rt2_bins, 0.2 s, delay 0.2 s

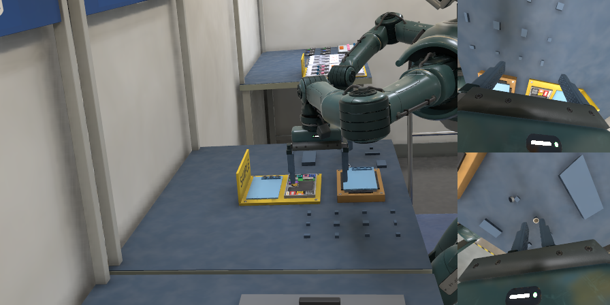R 379 -110 49, 0 0 -100, 99 -14 0, 22. L 299 299 97, 0 0 -100, 94 35 0, 110. Base. Camera -234 1605 592, 49 -83 -29, -87 -48 -9

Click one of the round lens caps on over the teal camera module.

0 128 128 126 128 128 128 203 128 128 128 128 128 128 1 128 128 128
